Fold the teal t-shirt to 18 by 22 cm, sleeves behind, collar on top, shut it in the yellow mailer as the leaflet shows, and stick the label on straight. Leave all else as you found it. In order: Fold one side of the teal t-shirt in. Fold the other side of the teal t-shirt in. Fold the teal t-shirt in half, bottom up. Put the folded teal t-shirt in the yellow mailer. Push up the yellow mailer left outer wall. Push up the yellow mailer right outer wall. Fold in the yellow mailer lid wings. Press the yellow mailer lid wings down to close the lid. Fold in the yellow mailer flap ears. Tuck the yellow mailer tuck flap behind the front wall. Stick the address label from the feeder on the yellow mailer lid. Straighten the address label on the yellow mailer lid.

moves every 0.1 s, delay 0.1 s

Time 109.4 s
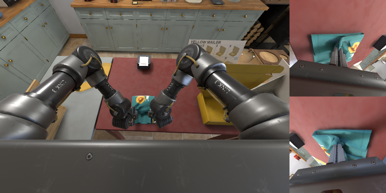C560 R510675324478582554498554416002e547570330 L483675321523582553501446584003e439573330 E500560

R499499518e513493504 L499500518e489492503 B483500500
R499499516e511494503 L500499517e491493502 B483500500
R501500516e510494503 L500499516e492494502 B484500500
R501500516e508495502 L500500516 B484500500
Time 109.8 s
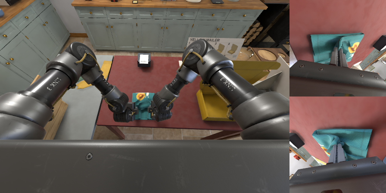C560 R510675332479582553498554416002e552567331 L483675329523582552501446584003e436570331 E500560

R500500516e508496502 L500500516 B485500500
R499499515e508496502 L500499516 B486500500
R500500514 L500500514 B487500500
R500500513 L500500513 B487500500
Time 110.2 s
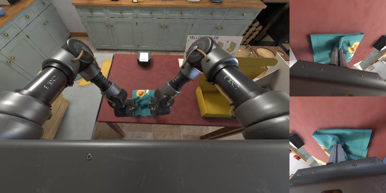C560 R510675338478582554498554416002e555566332 L483675335523582552501446584003e435567332 E500560

R501500512 L500500512501501500500 B488500500
R500499510 L500499510 B490500500
R500500509 L500500508 B492500500
R500500508 L500500508 B493500501
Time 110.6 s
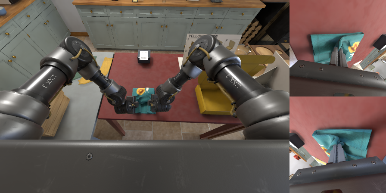C560 R510675342478582554498554416002e556565333 L483675339523582553502445584003e434566332 E500560

R501500507 L500500507 B494500500
R500500504 L500500504 B496500500
R500500502 L500500502 B498500500
hold
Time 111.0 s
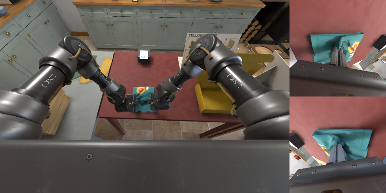C560 R510675344478582554498554416002e557564332 L483675341523582553502445584003e434566332 E500560

hold
hold
hold
hold
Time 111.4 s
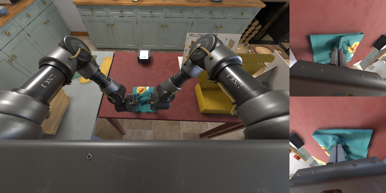C560 R510675344478582553498554416002e557564332 L483675341523582553502445584003e433566332 E500560

Re505503500
Re522513499
Re539527495
Re547534491
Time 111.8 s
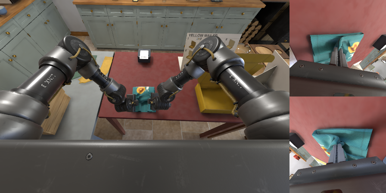C560 R510675344478582553498554416002e560566332 L483675341524582553502445584003e434566332 E500560

R501500500e544538486
Re540539482
Re536539479
Re531539476
